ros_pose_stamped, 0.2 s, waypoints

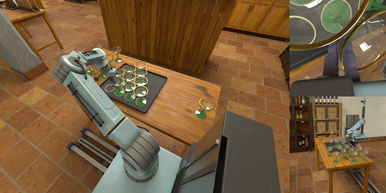R 490 -348 97, -41 2 -91, -91 -1 41, 8. Base. Camera -23 117 707, 31 -57 -76, -88 -48 0
pose: {position: {x: 0.4903, y: -0.3480, z: 0.0969}, orientation: {x: 0.693, y: -0.689, z: -0.155, w: 0.141}}
gripper: {position: 0.0076}
base: {forward: 0.0000, left: 0.0000, turn_left: 0.000}

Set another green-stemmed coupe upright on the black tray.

pose: {position: {x: 0.4899, y: -0.3471, z: 0.0968}, orientation: {x: 0.693, y: -0.689, z: -0.156, w: 0.142}}
gripper: {position: 0.0267}
